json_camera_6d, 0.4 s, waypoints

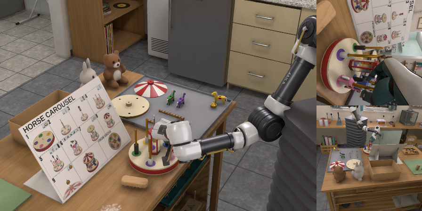R 39 126 1543, 35 29 89, -87 -26 42, 14, tips 15 26 124, 15 67 126, 7 44 71, -10 40 65, -22 40 57. Base. Camera 1860, 0 -84 -54
{"arm": {"position": [0.039, 0.126, 1.543], "rotation": [-0.358, 0.920, -0.157, -0.866, -0.265, 0.424], "gripper": 0.014, "thumb": [0.015, 0.026, 0.124], "index": [0.015, 0.067, 0.126], "middle": [0.007, 0.044, 0.071], "ring": [-0.010, 0.040, 0.065], "little": [-0.022, 0.040, 0.057]}, "base": [0.000, 0.000, 0.000]}

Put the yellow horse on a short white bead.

{"arm": {"position": [0.038, 0.058, 1.508], "rotation": [-0.380, 0.910, -0.164, -0.857, -0.281, 0.431], "gripper": 0.014, "thumb": [0.015, 0.026, 0.124], "index": [0.015, 0.067, 0.126], "middle": [0.007, 0.044, 0.073], "ring": [-0.010, 0.040, 0.065], "little": [-0.022, 0.040, 0.059]}, "base": [0.000, 0.000, 0.000]}
